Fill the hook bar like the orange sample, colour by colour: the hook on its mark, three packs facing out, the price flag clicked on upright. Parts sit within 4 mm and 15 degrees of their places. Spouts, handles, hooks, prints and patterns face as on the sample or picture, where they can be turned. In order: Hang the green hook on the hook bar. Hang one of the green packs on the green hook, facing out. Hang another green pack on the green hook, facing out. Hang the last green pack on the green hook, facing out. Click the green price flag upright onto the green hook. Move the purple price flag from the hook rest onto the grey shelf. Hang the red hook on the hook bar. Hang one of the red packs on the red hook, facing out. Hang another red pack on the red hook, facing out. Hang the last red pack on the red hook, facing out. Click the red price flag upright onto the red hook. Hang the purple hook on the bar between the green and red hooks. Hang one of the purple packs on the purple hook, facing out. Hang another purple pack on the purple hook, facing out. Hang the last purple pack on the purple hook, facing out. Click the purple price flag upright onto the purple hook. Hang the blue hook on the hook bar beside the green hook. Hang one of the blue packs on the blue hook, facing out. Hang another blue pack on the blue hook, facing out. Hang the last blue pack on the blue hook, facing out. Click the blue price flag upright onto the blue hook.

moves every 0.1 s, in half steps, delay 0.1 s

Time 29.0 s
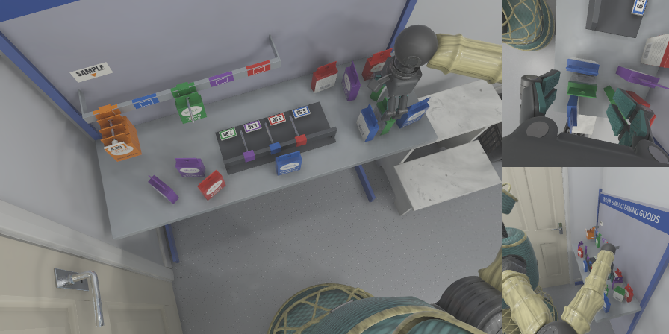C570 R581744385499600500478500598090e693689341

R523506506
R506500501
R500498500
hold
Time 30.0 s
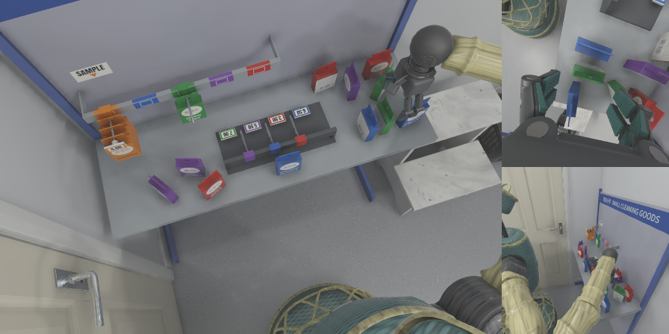C570 R588746386500600500468500595090e698693337

R500546500
R500548500
R498546500e499516504
R498542500e499518504
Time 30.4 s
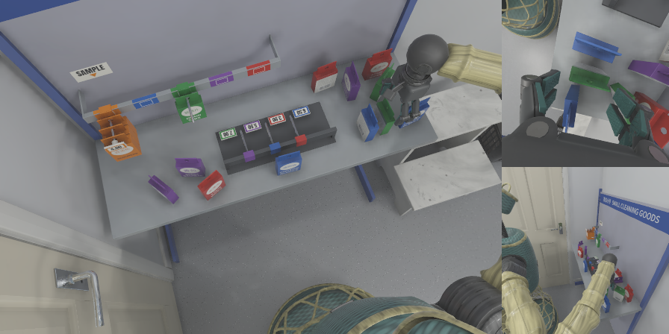C570 R588755386499600500468500595090e699696337

R500528500
hold
R498500498
R498500498500500500477
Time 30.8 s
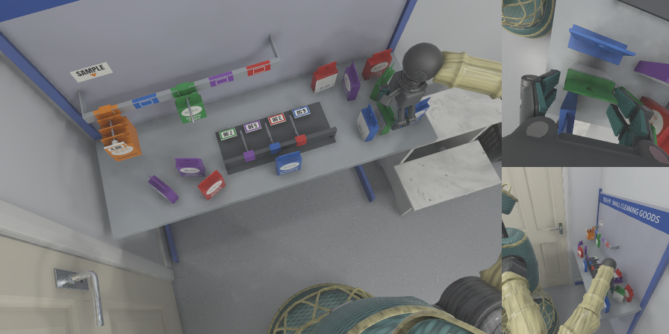C570 R588762387499600500468500595090e699699338

hold
hold
hold
hold
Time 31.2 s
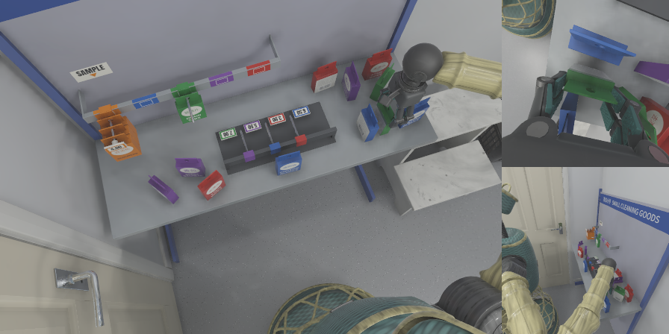C570 R588762387499600500468500595069e699699338

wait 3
R498498498
hold
R498498500
hold
hold
R499482496
R499462492
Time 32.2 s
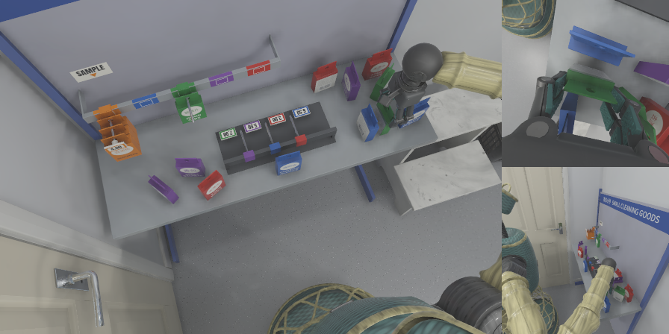C570 R588762386499600500468500595069e699698338

R503440478
R507422465500502500500
R503402454500508500500
R493390450500516500500
